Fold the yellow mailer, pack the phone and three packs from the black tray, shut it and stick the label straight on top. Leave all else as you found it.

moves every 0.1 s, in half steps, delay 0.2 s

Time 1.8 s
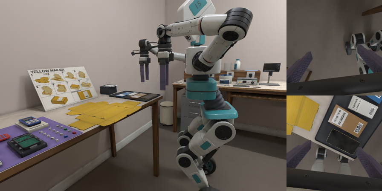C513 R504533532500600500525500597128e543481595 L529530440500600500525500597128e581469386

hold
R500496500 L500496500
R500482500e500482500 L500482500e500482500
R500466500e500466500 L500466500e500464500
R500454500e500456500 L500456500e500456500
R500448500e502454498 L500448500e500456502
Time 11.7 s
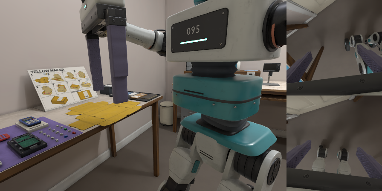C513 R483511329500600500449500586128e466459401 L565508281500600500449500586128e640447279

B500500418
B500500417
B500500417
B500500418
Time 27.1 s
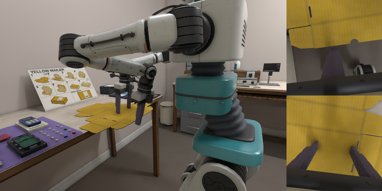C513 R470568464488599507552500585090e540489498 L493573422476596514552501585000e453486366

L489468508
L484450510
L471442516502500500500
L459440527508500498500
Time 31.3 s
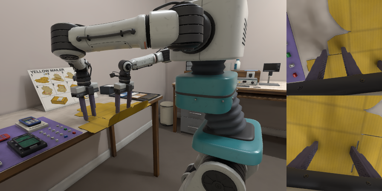C513 R469568464488599508553500585090e540489498 L430566432503600505552495585040e452480361

L498512509500502500500
L502506512
L505506515
L507504515
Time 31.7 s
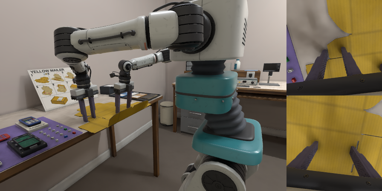C513 R469568464488599508553500585090e540489498 L429569434503600505554495584040e452482363

L507502515
R504526499 L507500515
L507492515505502497500
L507484515509502494500
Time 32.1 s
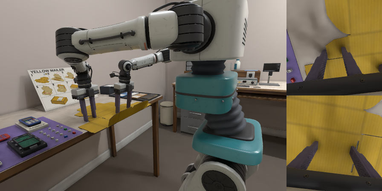C513 R469568464488599508553500585090e540489498 L429569434502600504554496584041e452482364

L507476515512500491500
L510472516514500491500
L510472518512502491500
L510476516511500492500
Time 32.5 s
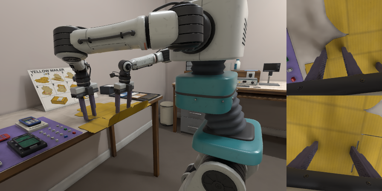C513 R469568464488599508553500585090e540489498 L430565435505600507554491584042e452481362

L500496502
L491522488
R504526499 L492536489
L496534499502500500500
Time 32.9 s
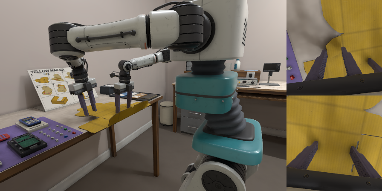C513 R469568464488599508553500585090e540489498 L430561436509599513553484583040e451480358

L504508511
L510482520
L516466529
L519464531
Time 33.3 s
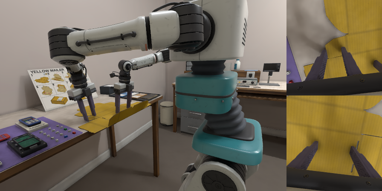C513 R469568464488599508553500585090e540489498 L430566435509599515553483583040e452483358

L520472535
L522482538
L522492536
L522502536
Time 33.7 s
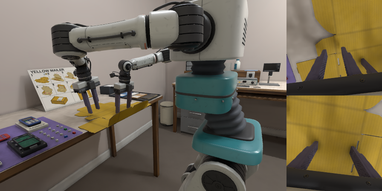C513 R469568464488599508553500585090e540489498 L434558442509599515553483583040e452480362

L520512539
L520518537
L519526531
L514534526
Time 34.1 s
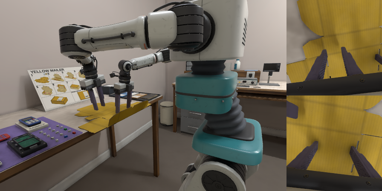C513 R469568464488599508553500585090e540489498 L440558450509599515553483583040e453480369

L508540519
L504538511
L501524506
L498502500
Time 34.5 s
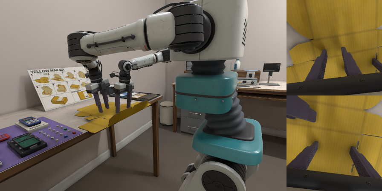C513 R469568464488599508553500585090e540489498 L443565456509599514553483583040e456484375

L493458497
L486418493498500500496e493448487
L476416481489502498500
L464436467481502496500
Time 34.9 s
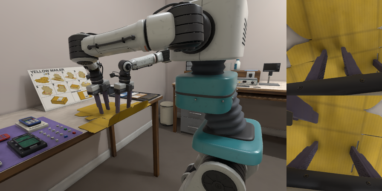C513 R469568464488599508553500585090e540489498 L443563456509599515553483583040e455483375

L456470456472502494500
L454494455466502495500
L473504471477502497500
hold
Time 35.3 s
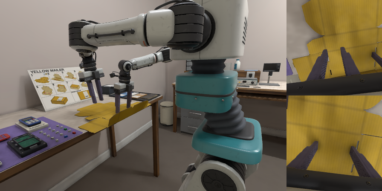C513 R469568464488599508553500585090e540488498 L436549449511599502554492584036e457475379

L496504499
hold
hold
hold
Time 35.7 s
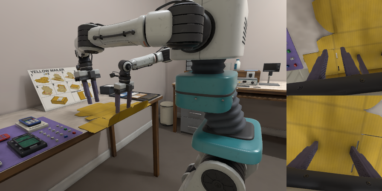C513 R469568464488599508553500585090e540488498 L433549445513599492555500584036e460475385

L489504478513498501504
L480506453525498503500
L476520446526498507500
L480540455520498508500
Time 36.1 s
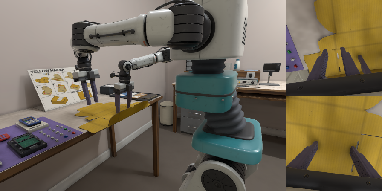C513 R469568464488599508553500585090e540488497 L431549441511599498554496584036e457475380

L490566473506500509500
L498586492491500508500
L501574506489500506500
L499550504
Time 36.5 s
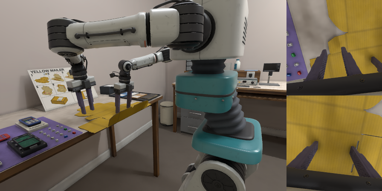C513 R469568464488599508553500585090e540488498 L429560433505600508554491583040e451478358

L499526504
L504512507
L507506513
L510506516
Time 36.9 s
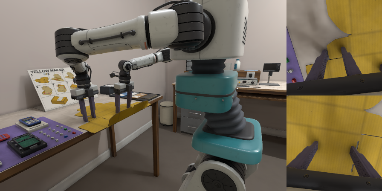C513 R469568464488599508553500585090e540488498 L429569434502600504554495584039e452482363

R504526499 L510504516
L510500516
L509494514505502497500
L507486515509502494500
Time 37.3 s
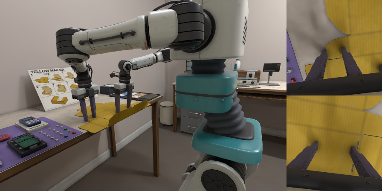C513 R469568464488599508553500585090e540488498 L429568435502600503554496584041e453482364

L508478517512500491500
L510472516514500491500
L512470518512502491500
L512472518511500492500
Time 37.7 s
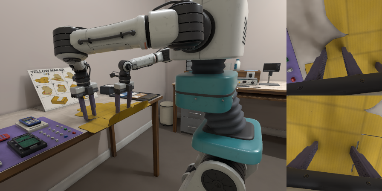C513 R469568464488599508553500585090e540488498 L430565435505600508554491584042e452482362

L503492505509500494500
L492518489
R504526499 L491534488
L495536497
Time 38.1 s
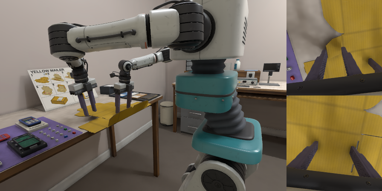C513 R469568464488599508553500585090e540488498 L430561436508599514554484583040e451481358

L504516509
L510486520
L519466533
L525460542
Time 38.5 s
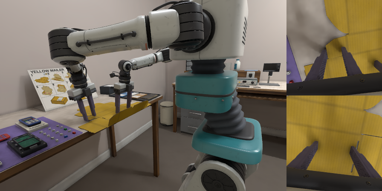C513 R469568464488599508553500585090e540488498 L430566435508599514554484583042e452484358

L533468552e502480530
L539480557
R502526498 L539498559505502495506
L526510546504500497510
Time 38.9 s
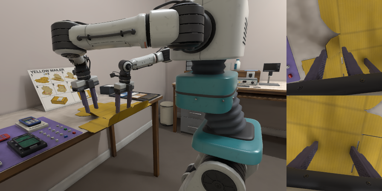C513 R469568464488599508553500584090e540488498 L433557440507599512554486583042e452479361

R504526497 L522508536
L522516536
L519526533500500498490
L514532528
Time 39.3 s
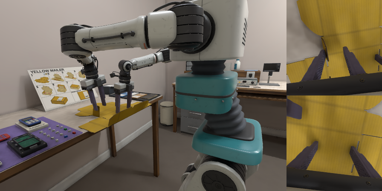C513 R469568464488599508553500584090e540489498 L440558451509599514554483583050e453479369

L510536520
L505540513
L501528506
L498510502
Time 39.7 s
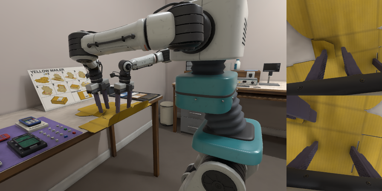C513 R469568464488599508553500585090e540489498 L444565456510599514554483583040e456483375

L496476499
L491432494500500500496
L476412483494500499500
L467428470483500497500
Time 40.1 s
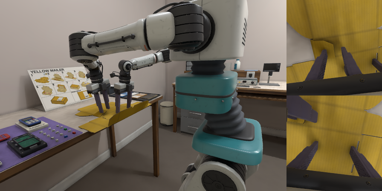C513 R469568464488599508553500585090e540489498 L443562456509599514554483583040e456483376

L459462460472502494500
L451490451466502493500
L466502466477502497500
L487504488
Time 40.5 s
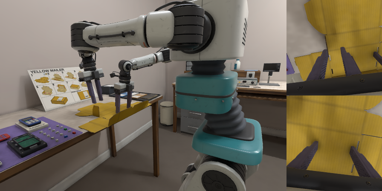C513 R469568464488599508553500585090e540489498 L436549448512599499554495584036e457475379

L495504497496500501500
hold
hold
L498524502
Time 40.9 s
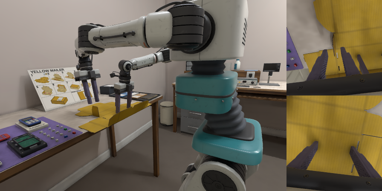C513 R469568464488599508553500585090e540489498 L433549445513599491555500584036e460476385

L499544504
L499550504
L497546505500502500500
L496530503
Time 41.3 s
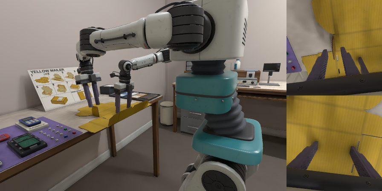C513 R469568464488599508553500585090e540489498 L433555445513599491555501584036e460478386

hold
hold
L498502500502500500464
hold
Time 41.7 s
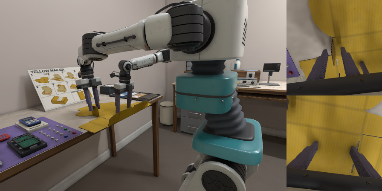C513 R469568464488599508553500585090e540489498 L433559446513599491555501583036e461481388

hold
hold
hold
hold
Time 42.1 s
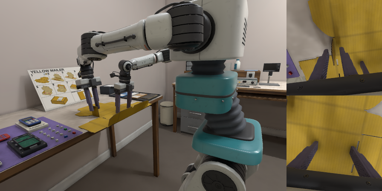C513 R469568464488599508553500585090e540489498 L433559446513599492555500583020e461481387

hold
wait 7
L500500500504500509500
L504496497512500520500
L505496495517500523500
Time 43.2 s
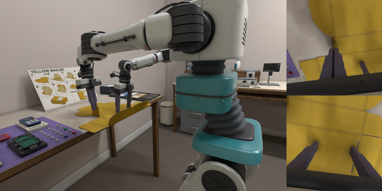C513 R469568464488599508553500585090e540489498 L433559446513599492555500583002e461481387

Re502510500 L505496495517500521500e476472435
L505498495515500521500
L507498494515500521500
L507498494515500521500
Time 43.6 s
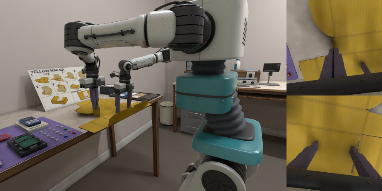C513 R469568464488599508553500585090e540488498 L435558444496600503555500583002e454476371

L507498494515500523500
L509500494516500525500
L509500492516500525500
L509500492515500523500
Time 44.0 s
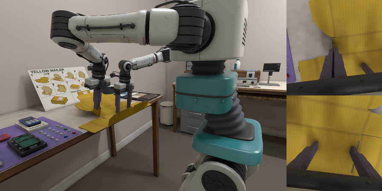C513 R469568464488599508553500585090e540488498 L437557443477596515555500583002e452472361

L509502492515500521500
L509504494515500521500
L509504494515500521500
L512506491512502516500
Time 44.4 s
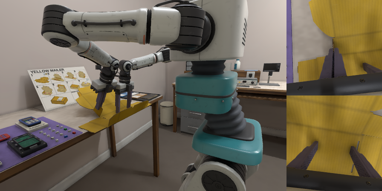C513 R469568464488599508553500585090e540488498 L439556441459587527555500584002e451472355

L518510488
R502526498 L523518485498500498500
L527526484
L529534484
